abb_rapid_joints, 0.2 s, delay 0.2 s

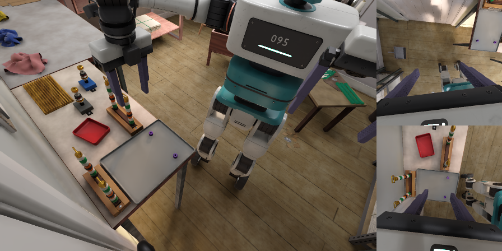R joints 103 53 -81 95 -80 109 150, 463 -295 289, 0 0 -100, -96 27 0, 70. L joints 131 38 -94 99 126 -105 66, 380 159 393, 0 0 -100, 0 -100 0, 128. Torso joints 393. Base. Camera 742 9 667, -56 -25 -79, -49 87 8
T_ROB_R: MoveAbsJ [103.5,53.2,-80.9,94.7,-79.8,108.9,149.6], vmax, fine, tool0;
T_ROB_R: g_MoveTo 69.7;
T_ROB_L: MoveAbsJ [130.7,37.5,-94.0,99.5,125.9,-104.7,65.7], vmax, fine, tool0;
T_ROB_L: g_MoveTo 128.0;
Set_torso [393.0];
Set_base [0.0,0.0,0.0];

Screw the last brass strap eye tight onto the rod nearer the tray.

Stop;
